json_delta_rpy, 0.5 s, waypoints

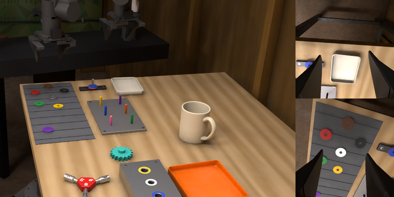R 369 -136 935, 4 0 -100, -1 100 0, 69. L 308 126 963, 1 0 -100, 0 100 0, 75. Camera 1799 -567 1493, -79 44 -42, 46 89 7

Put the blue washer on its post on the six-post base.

{"right": {"position": {"x": 6.8, "y": 35.6, "z": -2.0}, "rotation": {"roll": -1.5, "pitch": -11.2, "yaw": 0.9}, "grip": 0.62}, "left": {"position": {"x": -0.3, "y": 75.8, "z": 0.4}, "rotation": {"roll": 0.1, "pitch": 0.1, "yaw": 0.2}}}
